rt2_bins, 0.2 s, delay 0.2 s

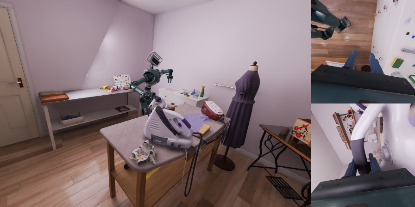R 365 -758 1111, 91 -41 1, 1 -1 -100, 34. L 279 328 1118, 1 2 -100, 65 76 3, 38. Base. Camera 668 -2052 1536, -24 91 -34, 96 28 8

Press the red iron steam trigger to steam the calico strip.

0 128 128 128 128 128 128 200 128 128 128 128 128 128 166 128 128 128
